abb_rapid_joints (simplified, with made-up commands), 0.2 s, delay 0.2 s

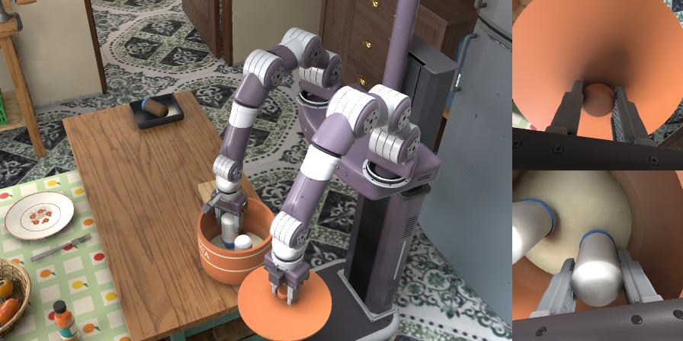R joints -27 45 30 79 0 26 170, 439 2 100, -1 -1 -100, 60 -80 0, 49. L joints 24 32 20 91 0 37 0, 445 360 216, -1 0 -100, -41 91 0, 35. Torso joints 813. Base. Camera 846 1042 1290, -32 -68 -66, -91 42 1
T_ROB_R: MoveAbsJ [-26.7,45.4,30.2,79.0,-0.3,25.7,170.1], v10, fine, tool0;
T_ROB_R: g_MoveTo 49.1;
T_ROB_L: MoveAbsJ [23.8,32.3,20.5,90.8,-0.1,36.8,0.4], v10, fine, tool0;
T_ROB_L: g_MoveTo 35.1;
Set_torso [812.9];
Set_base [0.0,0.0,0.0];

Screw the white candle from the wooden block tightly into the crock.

T_ROB_R: MoveAbsJ [-26.7,45.7,30.2,78.8,-0.4,25.7,169.8], v10, fine, tool0;
T_ROB_R: g_MoveTo 61.1;
T_ROB_L: MoveAbsJ [23.9,32.0,20.4,91.0,-0.1,37.0,0.3], v10, fine, tool0;
T_ROB_L: g_MoveTo 0.0;
